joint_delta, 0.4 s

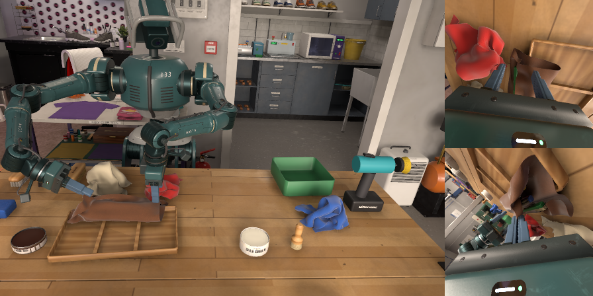R joints 88 35 -107 60 -19 61 27, 582 -112 80, -1 85 -52, -49 -46 -74, 2. L joints 83 14 -80 59 88 -99 -45, 547 85 69, -17 -3 -98, 99 -1 -17, 56. Torso joints 396. Base. Camera 1351 229 604, -90 5 -43, 3 100 6

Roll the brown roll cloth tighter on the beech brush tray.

R500500500500500500500498 L496516501518501496502494 B500500500
